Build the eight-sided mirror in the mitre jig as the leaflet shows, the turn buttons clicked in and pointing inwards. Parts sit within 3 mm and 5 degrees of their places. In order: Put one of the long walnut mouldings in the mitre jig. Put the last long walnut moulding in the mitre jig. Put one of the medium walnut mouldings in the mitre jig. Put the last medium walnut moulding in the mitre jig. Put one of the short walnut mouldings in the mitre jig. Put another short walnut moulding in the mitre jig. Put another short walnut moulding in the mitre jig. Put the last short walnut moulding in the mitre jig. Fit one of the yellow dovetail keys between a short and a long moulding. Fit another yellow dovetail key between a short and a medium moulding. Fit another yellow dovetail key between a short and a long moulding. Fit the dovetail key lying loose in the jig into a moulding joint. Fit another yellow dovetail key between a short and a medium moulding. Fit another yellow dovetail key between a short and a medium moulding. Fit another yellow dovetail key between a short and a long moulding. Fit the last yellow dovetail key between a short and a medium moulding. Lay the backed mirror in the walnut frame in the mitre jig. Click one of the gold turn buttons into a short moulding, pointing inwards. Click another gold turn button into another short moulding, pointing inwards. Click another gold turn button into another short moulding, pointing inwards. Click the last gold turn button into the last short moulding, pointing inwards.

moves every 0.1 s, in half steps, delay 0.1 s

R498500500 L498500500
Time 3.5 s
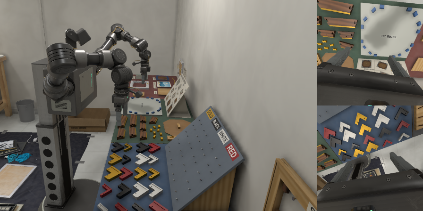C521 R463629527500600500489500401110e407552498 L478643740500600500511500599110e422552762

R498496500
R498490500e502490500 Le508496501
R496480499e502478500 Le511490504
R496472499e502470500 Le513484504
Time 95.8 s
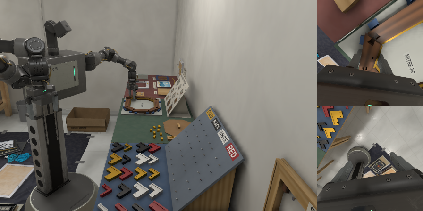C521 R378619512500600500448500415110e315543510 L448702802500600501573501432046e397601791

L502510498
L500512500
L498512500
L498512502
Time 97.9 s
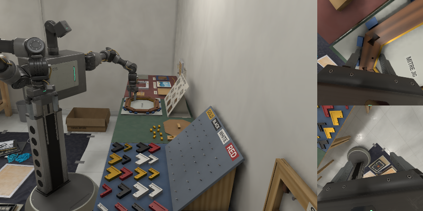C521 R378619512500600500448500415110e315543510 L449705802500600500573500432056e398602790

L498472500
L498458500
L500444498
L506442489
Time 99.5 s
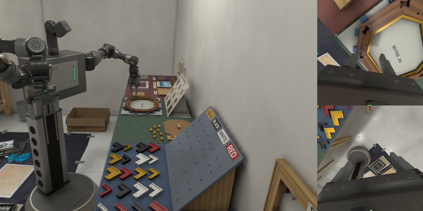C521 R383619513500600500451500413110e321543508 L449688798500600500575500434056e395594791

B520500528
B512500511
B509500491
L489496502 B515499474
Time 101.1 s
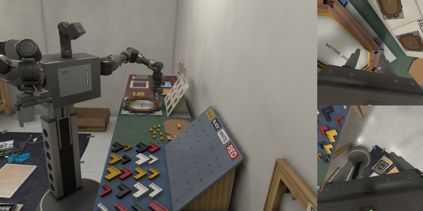C521 R379619490500600500433499425110e317543498 L504689755500600500559500420056e448594759

hold
hold
L499504506
hold
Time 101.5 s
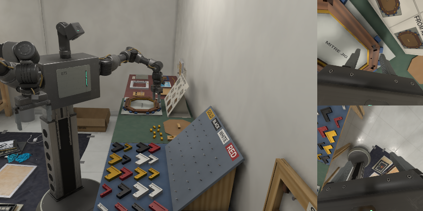C521 R379620488500600500433500425110e317543497 L503688754500600500560500420056e448594759

hold
L497498491500502500477
L498496477500504500500
L499498455500508500500
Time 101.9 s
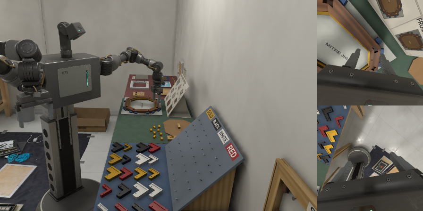C521 R379619490500600500434500425110e317543497 L504689754500600500559500419051e448594759

L501502433500512500500
L505506410500518500500
L508508394500522500500
L508510384500524500500
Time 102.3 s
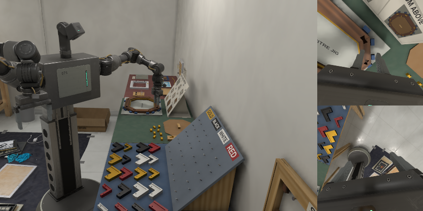C521 R379620489500600500433500425110e317543497 L505690735500600500548500412033e454595756

L508510382500526500500e560518470
L508510382500526500500e567520463
L508508380498526500500e571518453
L507508377498524500500
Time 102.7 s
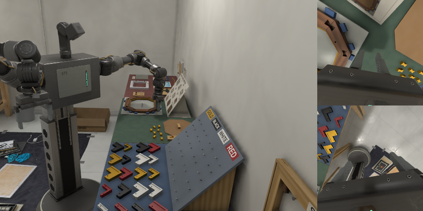C521 R379619489500600500434500425110e317543498 L507692710500600500531501405033e468598749

L507508375500526500500
L506510381500526500500
L507514386500524500500
L505520399498520500500
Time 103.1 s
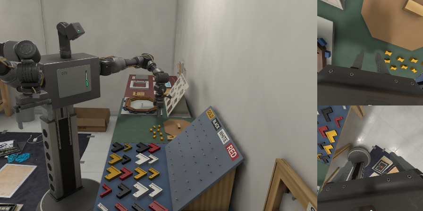C521 R379619489500600500434500425110e317543498 L509695685500600501513501401033e484602734

L503524423498516500500
L501526456500510500500
L499524480
L499514494
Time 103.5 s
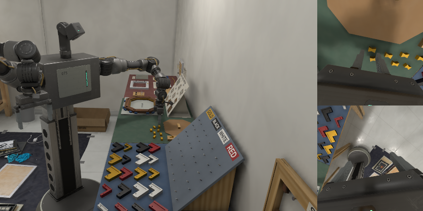C521 R379619489500600500434500425110e317543498 L510700673500600501505501400033e491605725

hold
hold
L498500502
L498502502
L498512500
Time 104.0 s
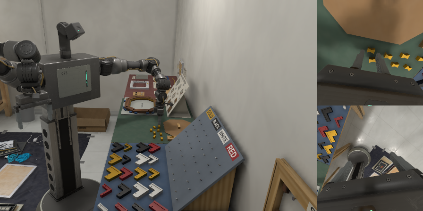C521 R379619489500600500434500425110e317543498 L510701673500600500505500400033e491606724

L500524498500502500500
L500530498
L498526500
L498514502
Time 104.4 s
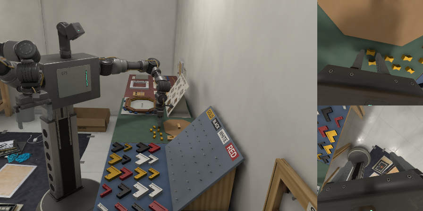C521 R379619489500600500434500425110e317543498 L511706673500600501504501400033e492608723

L498504500
hold
hold
hold
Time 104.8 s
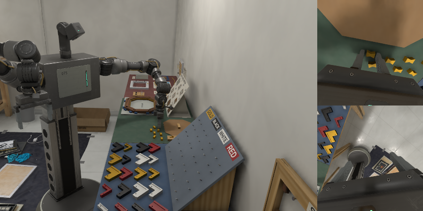C521 R379619489500600500434500425110e317543498 L511707673500600501504501400033e493608722

hold
L498498502
hold
L498498500
L498498500
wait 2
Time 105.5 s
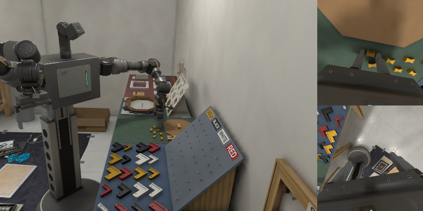C521 R379619489500600500434500425110e317543498 L511707673500600501504501400033e492608723

L498500500500500500487
hold
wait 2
L498496500
L498488502498500498496
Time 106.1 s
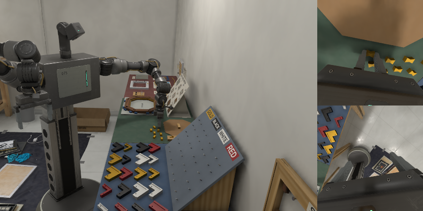C521 R379619489500600500434500425110e317543498 L511707673499600501504501400023e493608723

L497474504
L496460510500502500500
L496452536502506500500
L496454572500510500500
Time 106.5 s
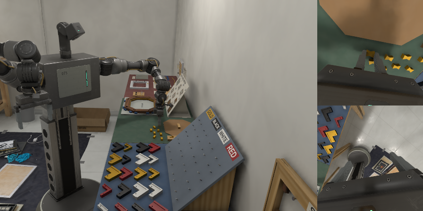C521 R379619489500600500434500425110e317543498 L510700674500600500503500400023e490605727

L492466604500514500500
L492484620500516500500
L492494629500518500500
L490500628500518500500e428484563
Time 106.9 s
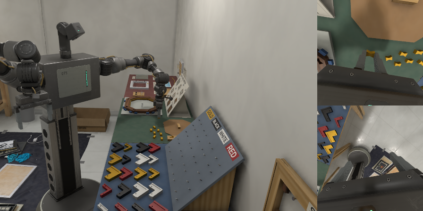C521 R379619489500600500434500425110e317543498 L509695696500600500492500400023e475599743

L491500626500518500500e430490555
L490500628500520500500e434492544
L492498629500520498500
L492500629502518498500
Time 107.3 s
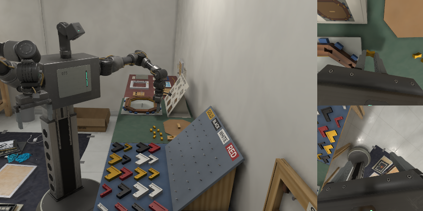C521 R379619489500600500433500425110e317543498 L508695723500600500479500402023e460597753

L492500616502518500500
L493502600500516500500
L493506576500512498500
L495510544
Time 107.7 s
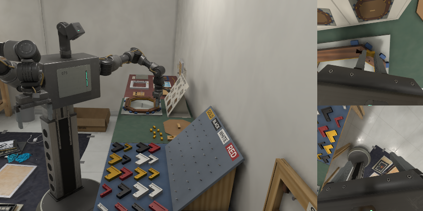C521 R379619489500600500434500425110e317543497 L506695747500600500467500405023e454593756

L497508520502504500500
L497502504502502500500
L498498498
hold
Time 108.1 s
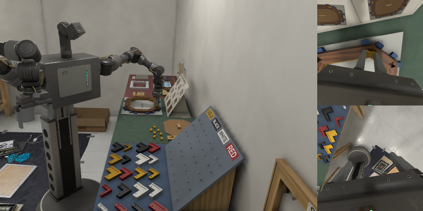C521 R379619489500600500434500425110e317543497 L506697751500600501465501406023e454593756

hold
L498502500
L498504498
L496506497
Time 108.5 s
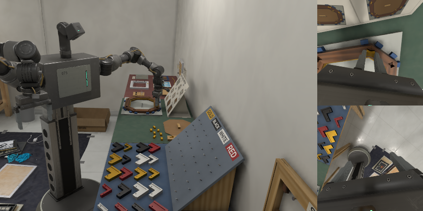C521 R379619489500600500434500425110e317543497 L506697751500600501465501406023e454594756

L496506499
L496506501
L498506502
L498506500e500510502
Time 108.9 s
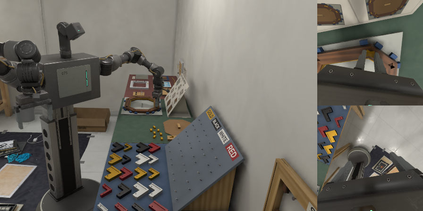C521 R379619489500600500434500425110e317543497 L506699751500600501465501406023e455594756

L498506498
L498504498
L496504497500500500500
L496502497
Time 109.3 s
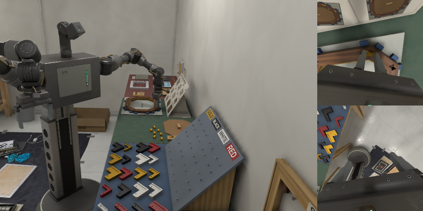C521 R379619490500600500434500425110e317543497 L506700751500600500465500406023e455595756

hold
hold
hold
L498500500
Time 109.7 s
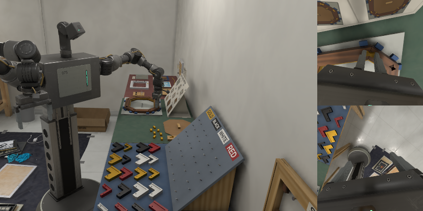C521 R379619489500600500433500425110e317543497 L506700750500600500465500406023e455595756

L498500500500500500510
hold
hold
hold
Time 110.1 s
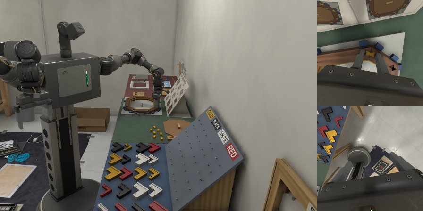C521 R379619489500600500434500425110e317543497 L506700750500600500465500406033e455595756

R496502497 L496494499
L498488498
L498480488500498500500
L499474469
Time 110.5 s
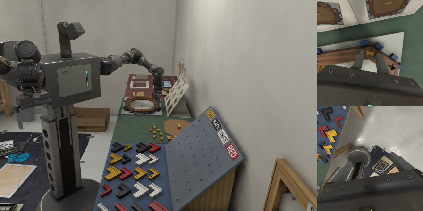C521 R379619489500600500434500425110e317543497 L506698750500600500466500406033e454595756

L500476439500494500500
L500484405500490500500
L502492383500488500500
L503496375500490500500
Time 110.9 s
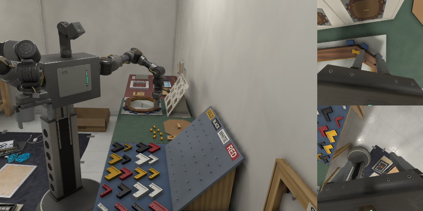C521 R379619489500600500434500425110e317543497 L507695732500600500471500404033e458595754

L501498372500490500500
L501500372498488500500e562522460
L501500372498488500500
L501500376500488502500
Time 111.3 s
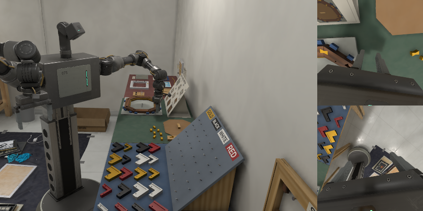C521 R379620489500600500433500425110e317543497 L508695705501600500479500402033e471599746

L500500378500488502500
L501500376498488500500
L500500378498488500500
L501500374500488500500
